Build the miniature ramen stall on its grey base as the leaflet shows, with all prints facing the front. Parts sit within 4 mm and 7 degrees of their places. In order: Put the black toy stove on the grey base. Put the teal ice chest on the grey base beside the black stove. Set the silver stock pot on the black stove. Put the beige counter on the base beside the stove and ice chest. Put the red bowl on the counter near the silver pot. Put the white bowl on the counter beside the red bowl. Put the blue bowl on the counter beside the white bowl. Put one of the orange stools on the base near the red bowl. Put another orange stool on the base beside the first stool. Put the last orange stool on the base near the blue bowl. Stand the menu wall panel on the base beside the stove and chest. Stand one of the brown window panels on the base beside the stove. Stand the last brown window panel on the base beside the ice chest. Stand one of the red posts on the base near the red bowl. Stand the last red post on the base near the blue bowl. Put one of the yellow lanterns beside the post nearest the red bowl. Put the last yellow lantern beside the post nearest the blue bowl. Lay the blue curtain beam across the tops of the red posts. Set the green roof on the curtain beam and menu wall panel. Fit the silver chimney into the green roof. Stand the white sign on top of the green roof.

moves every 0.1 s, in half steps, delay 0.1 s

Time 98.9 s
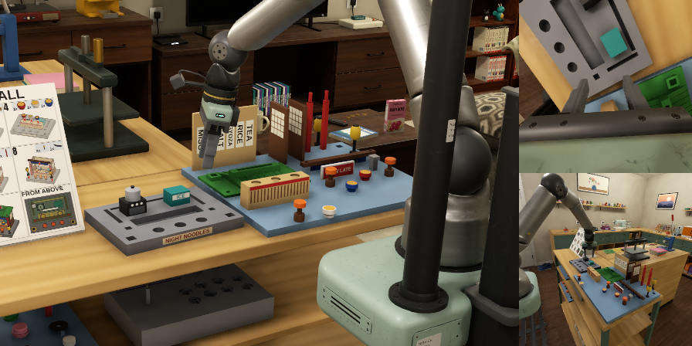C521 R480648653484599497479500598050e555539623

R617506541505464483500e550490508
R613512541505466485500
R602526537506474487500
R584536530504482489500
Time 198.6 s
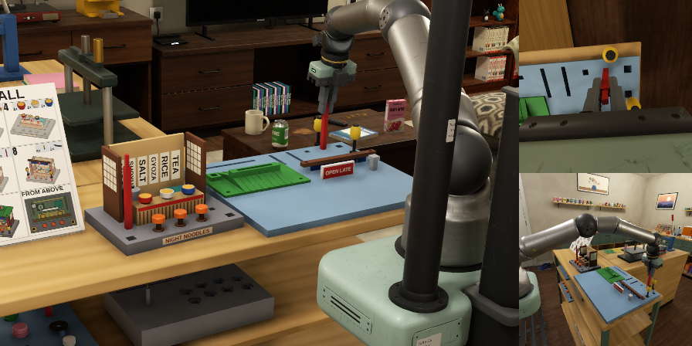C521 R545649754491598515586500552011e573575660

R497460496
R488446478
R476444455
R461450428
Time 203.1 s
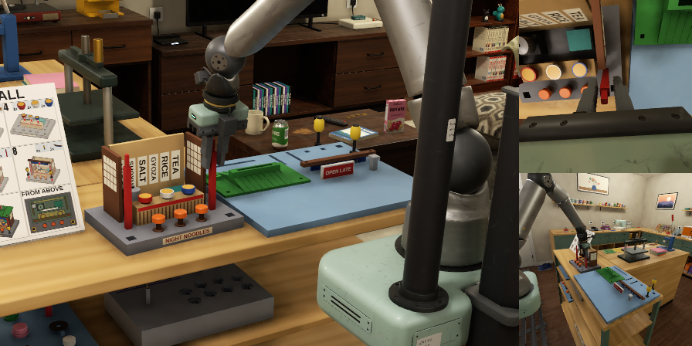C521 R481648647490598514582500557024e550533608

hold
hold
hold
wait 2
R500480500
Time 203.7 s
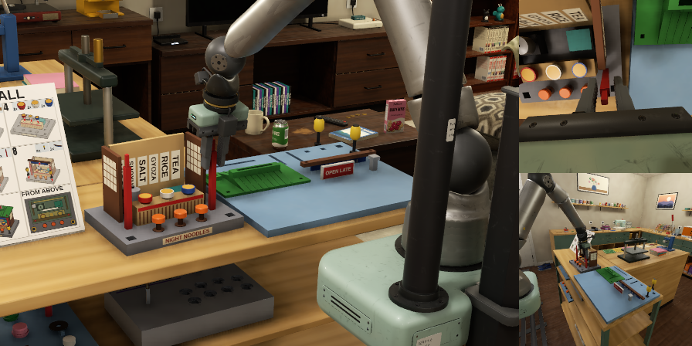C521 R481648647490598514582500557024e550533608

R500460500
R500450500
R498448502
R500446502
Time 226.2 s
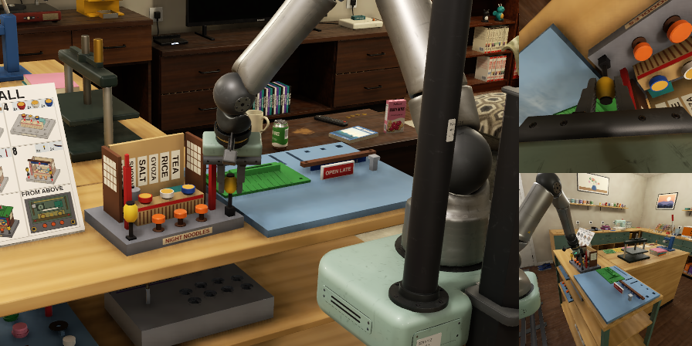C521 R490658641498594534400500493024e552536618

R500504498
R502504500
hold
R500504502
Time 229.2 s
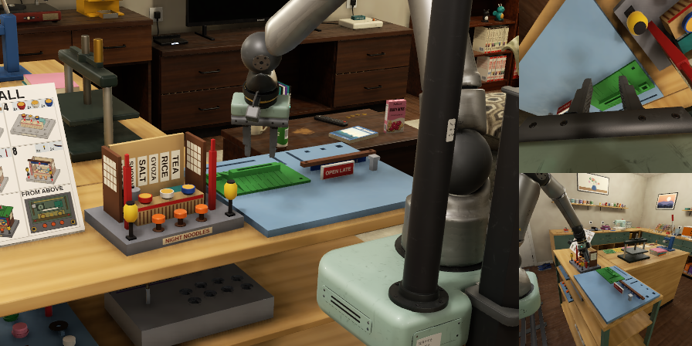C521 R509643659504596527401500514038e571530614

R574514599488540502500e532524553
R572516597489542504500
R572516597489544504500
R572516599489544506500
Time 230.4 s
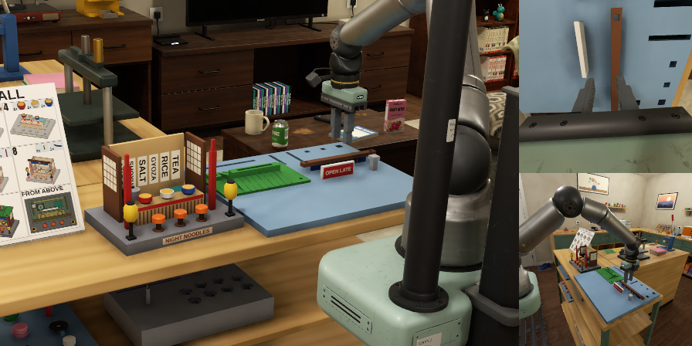C521 R555658723501600500447501585031e590560651

R517542526
R504524510
R500508502
hold
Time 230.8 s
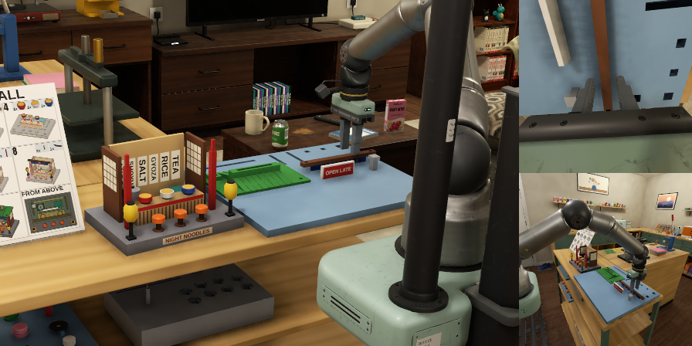C521 R559665728500600500449500586031e591565654

hold
R500522500
R500540500
R500534500
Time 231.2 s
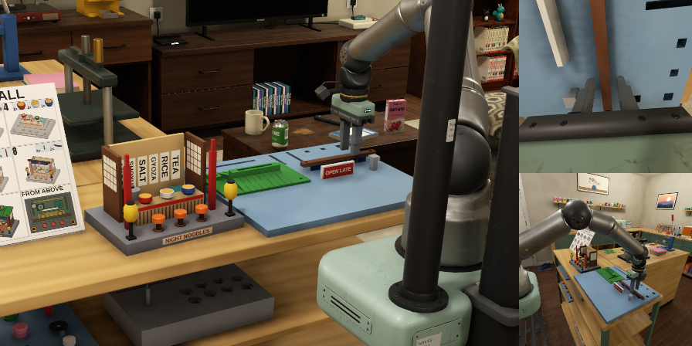C521 R559667728500600500448500586031e591566655

R500516498
hold
hold
R500500500500500500469
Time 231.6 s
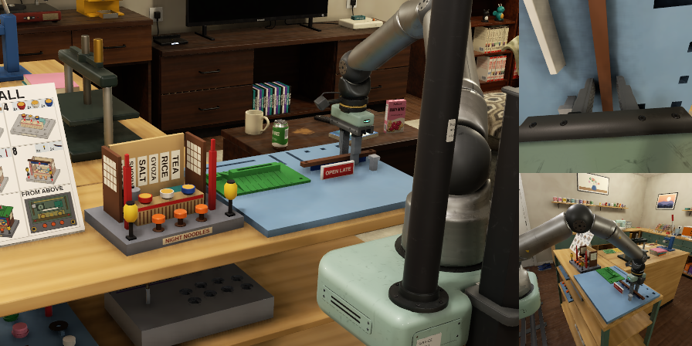C521 R559672728500600500448500586031e590568656

hold
hold
hold
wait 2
R500480502e508494497
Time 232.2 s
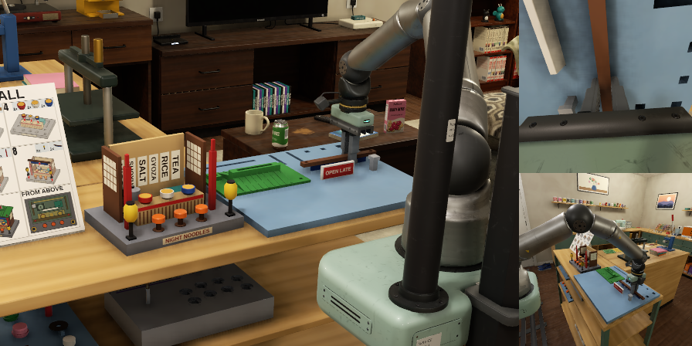C521 R559672728500600500448500586015e590568656

R498458498
R488434490
R476420478
R456416457
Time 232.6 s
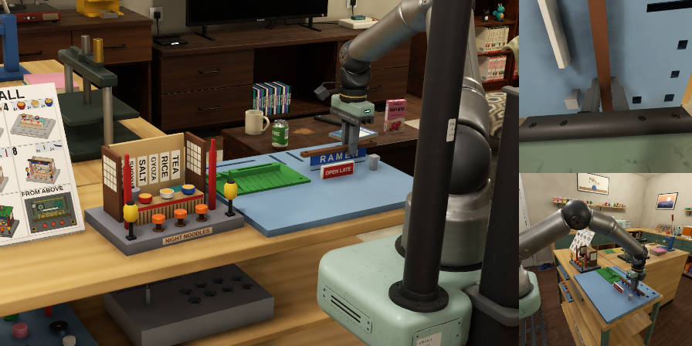C521 R557661726500600500449500586015e591560651

R439422440
R426434428498498500500
R421446422
R421456418
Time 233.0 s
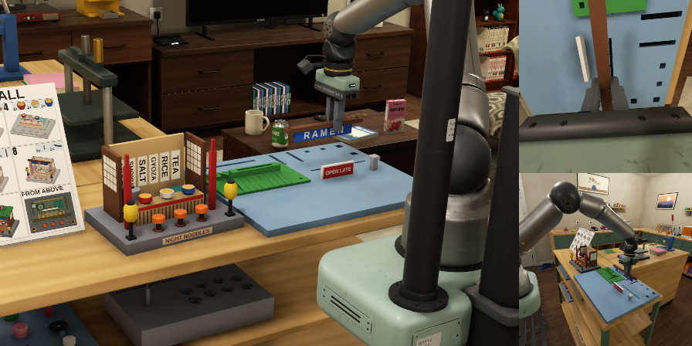C521 R545647715500600500448500585015e587550644

R416462417500498500500
R415466417
R416468417498498500500
R416468415498496500500
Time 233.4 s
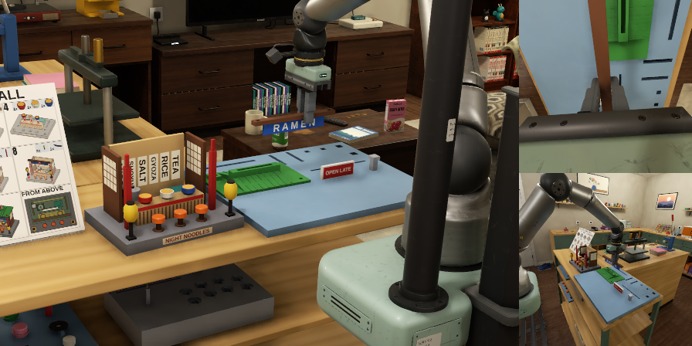C521 R525637694500600501447500585015e577539631

R416466415e472480466
R416466417500498500500
R417468419
R415468417500498500500
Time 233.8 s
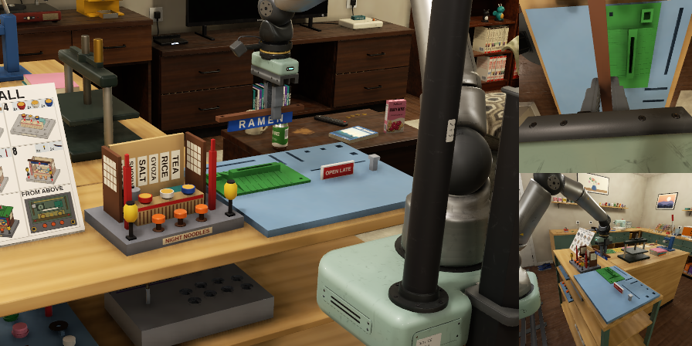C521 R509631678500600501445500584015e572535625

R414468416
R416472415498498500500
R414476416498496500500
R414486416
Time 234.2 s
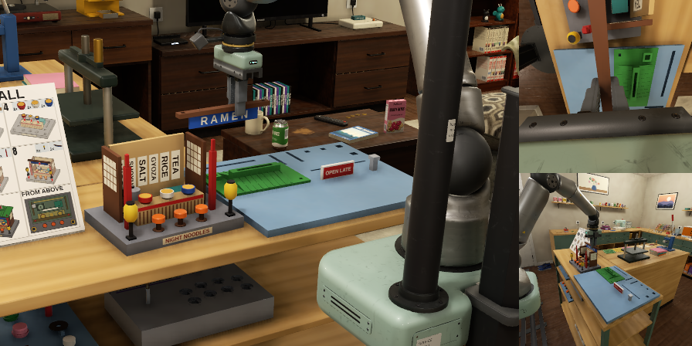C521 R488623657500600500444500583015e562533618

R416500417
R429524431
R446544448
R470550469
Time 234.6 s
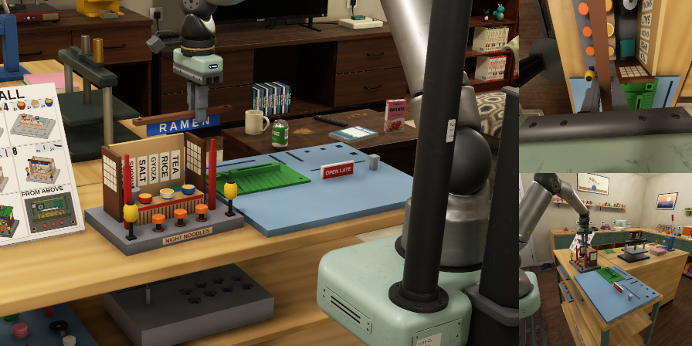C521 R471626641501600500443500582015e551537618

R487544486
R497526496500498502500
R500508500
hold
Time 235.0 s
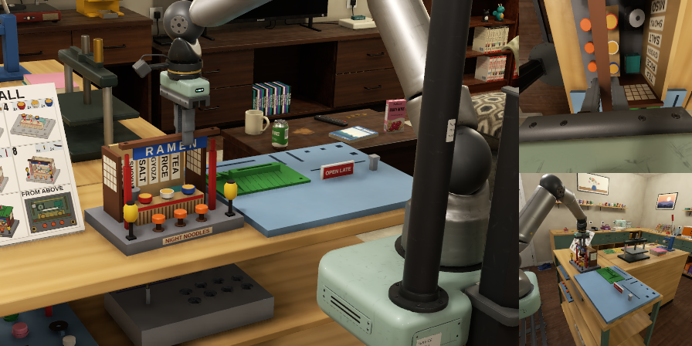C521 R468633638500600500443500582015e549538619

hold
R500508502
R500516502
R498516502
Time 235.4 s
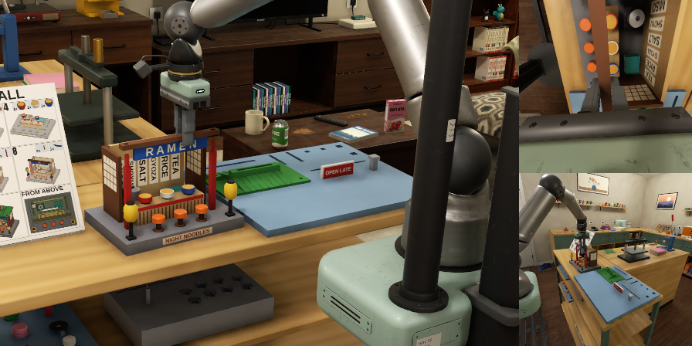C521 R468634638500600500443500582015e548539619

R498512500
R500514500
R500518500
R500524500e498510514
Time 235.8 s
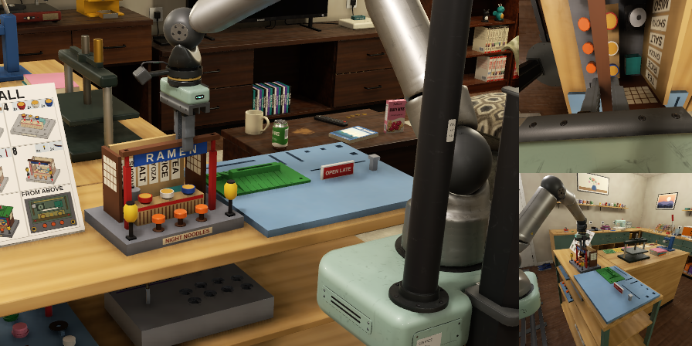C521 R468637638501600501443500582015e547540620

R500526498
R500524500
R502518502
R502512502
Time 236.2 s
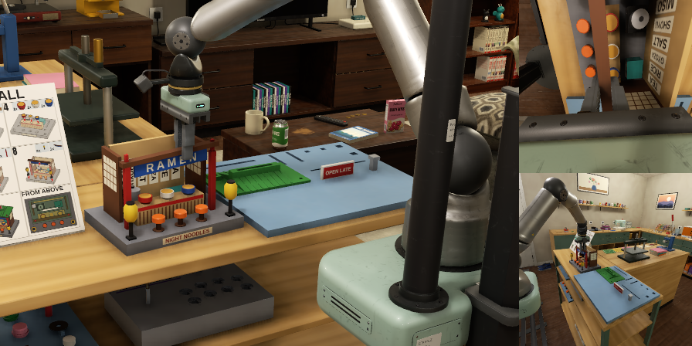C521 R468641638499600499443500582015e547541622

hold
hold
R500504500501500496513
hold
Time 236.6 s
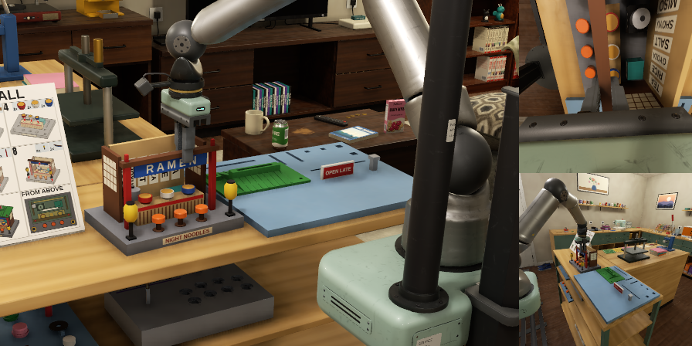C521 R468642638499600499443500582023e547542623

R500502500
R500498500502500500500
hold
hold
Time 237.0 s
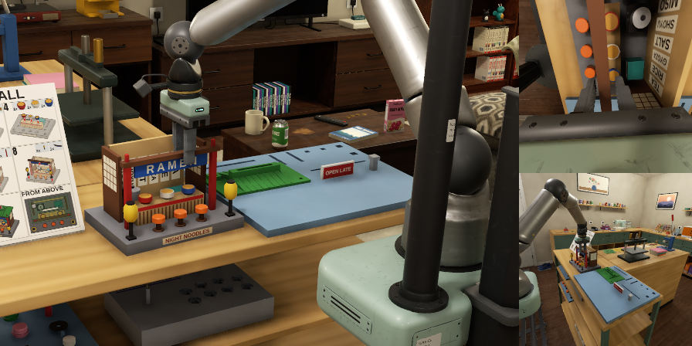C521 R468642638500600500443500582028e546542622

hold
R500480500
R502460500
R505450507
R512448522
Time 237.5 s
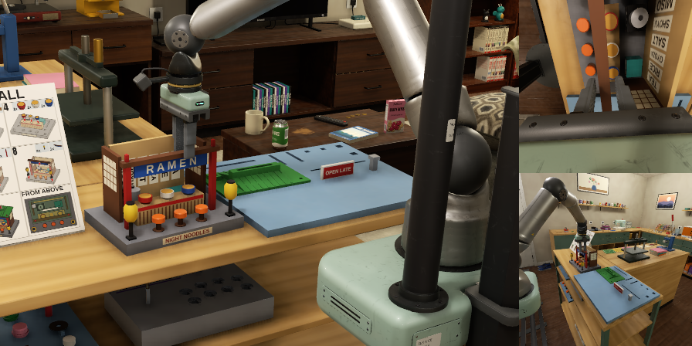C521 R468637638500600500443500582028e549539620

R529460550500502500500
R548476577
R557494594500504500500
R560508601500504498508
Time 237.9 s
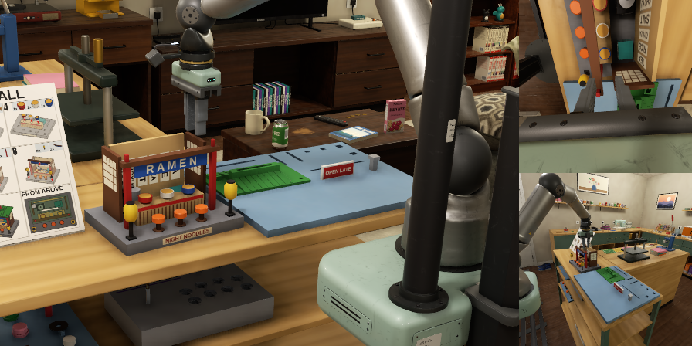C521 R476629651500600500444500583028e556538622

R563520603500504498500
R563526603500506500500
R560536597
R557548594500504500500
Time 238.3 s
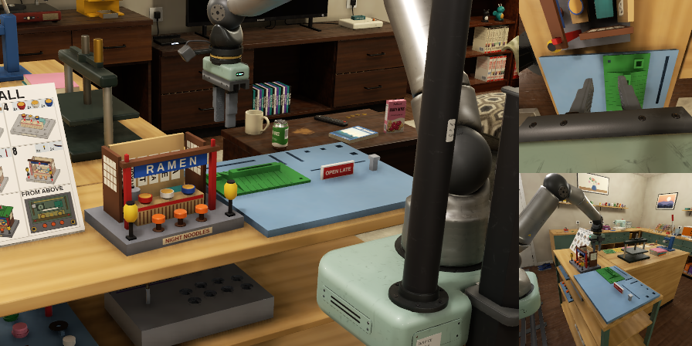C521 R489634674500600500447500585036e561542631

R552564586500504500500
R546576575e514546554
R534586555
R522590535
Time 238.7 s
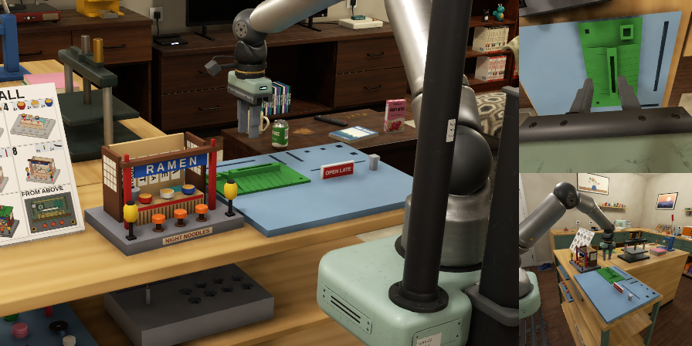C521 R499646690500600499448501586036e564549640

R511574516
R503550506
R500524502
R500508500
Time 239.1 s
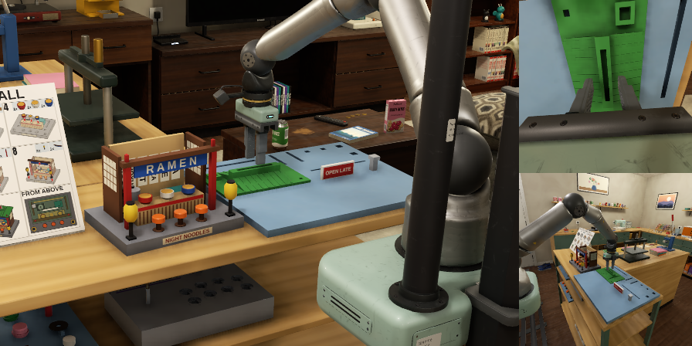C521 R502663695500600500448500586036e563557647

R500500500500502500500
R500500500
R500502500
R500514500
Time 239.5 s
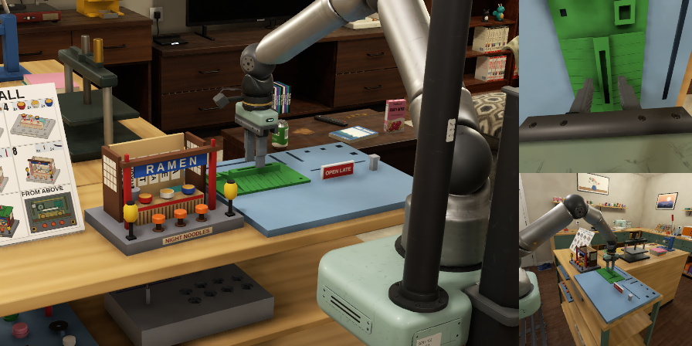C521 R502663695500600500449500586036e563557647

R500524500
R500522500
R500512500
hold
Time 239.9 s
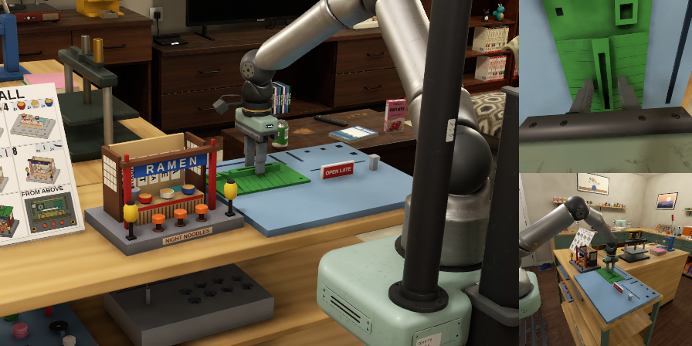C521 R503667695500600500449500586036e562559648

R500502500
R500500500500500500464
hold
hold
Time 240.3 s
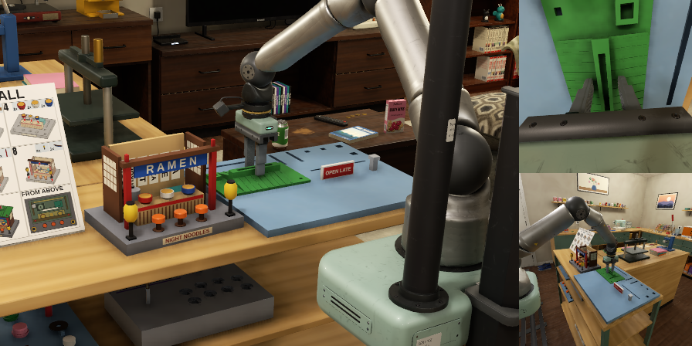C521 R502668695500600500449500586020e562559648

R500500500
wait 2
R500478500
R500450498
R497420496
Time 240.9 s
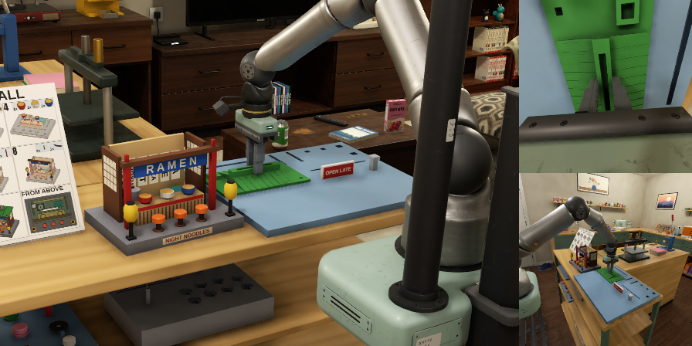C521 R502665695500600500449501586019e563557646

R497400492
R493388485
R490388475
R483396460
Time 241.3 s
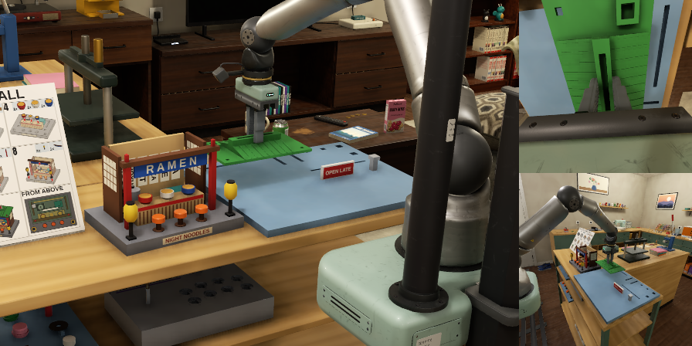C521 R501642692500600500449500586019e565547638

R476408445500498500500
R467434425e500464455
R458460412500496500500
R449476407
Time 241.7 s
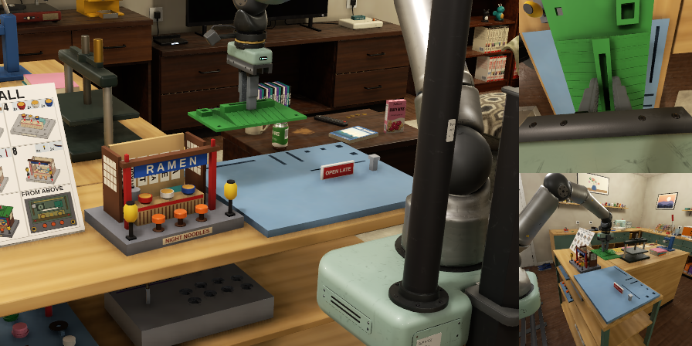C521 R495625678500600500448500585019e565538627

R439482405500496500500
R426486413500496500500
R416488423498496500500
R407490433498496500500
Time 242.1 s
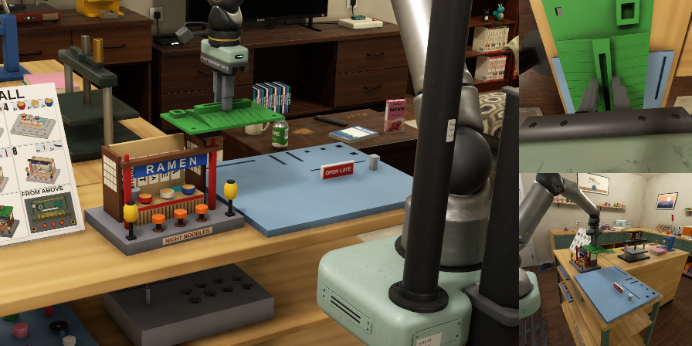C521 R483622661500600501446499584019e560536622

R403490442500496500500
R408500451
R422512459500498502500
R449522474
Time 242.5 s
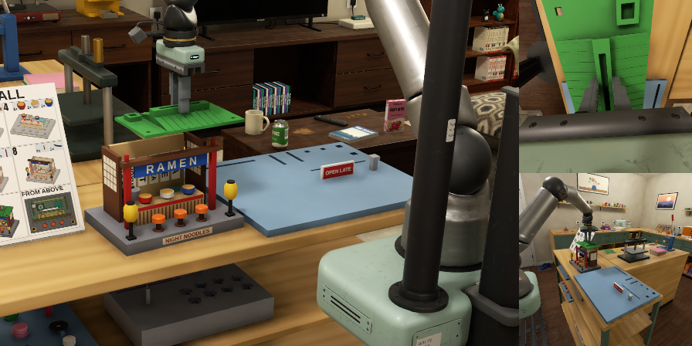C521 R460621646500600500443500582019e543543622

R475528486
R491520495500500500500
hold
hold
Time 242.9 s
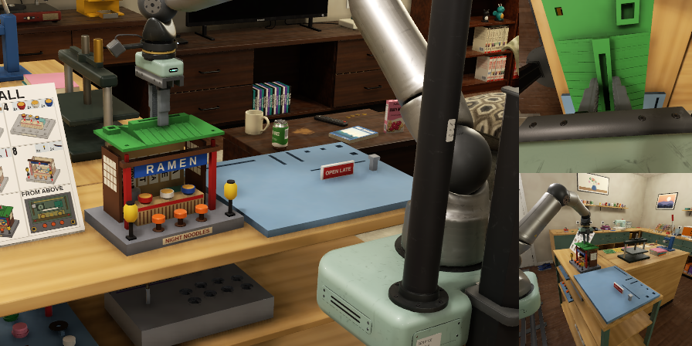C521 R455626644500600500443500582019e540545622

hold
R500506500
R502512500
R502514500
R500510500
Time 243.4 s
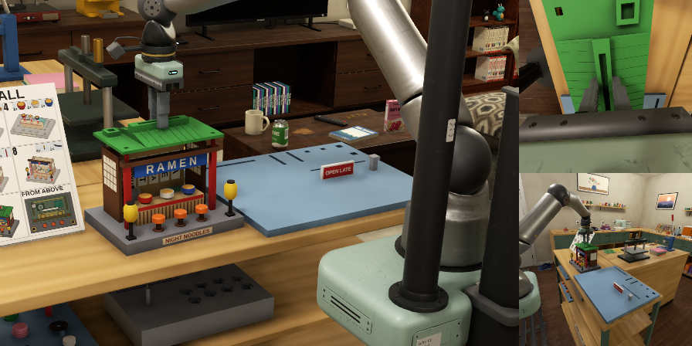C521 R455627644500600500443500582019e540546623

R500512500
R500516500
R500516500
R500514498
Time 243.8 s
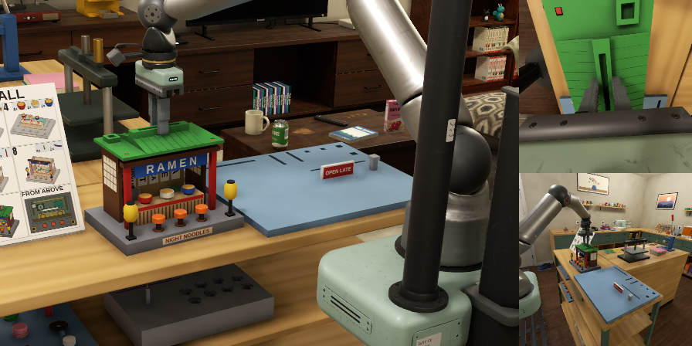C521 R455630644500600500443500582019e540546623

hold
hold
hold
R500502500500500500513
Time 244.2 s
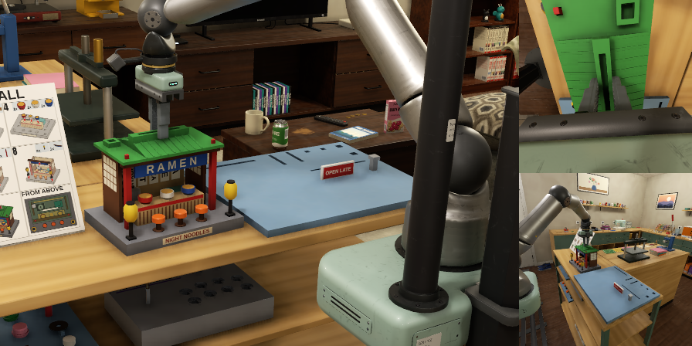C521 R455632643500600500443500582019e539547623

hold
hold
hold
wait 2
R500478502
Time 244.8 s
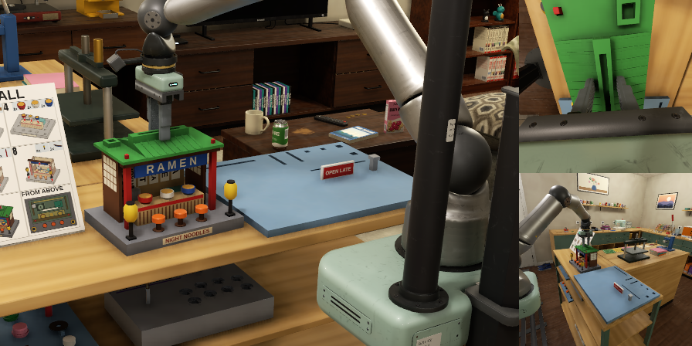C521 R455632643500600500443500582032e539547624

R505458503
R525452514
R548460530
R576480550e560474508
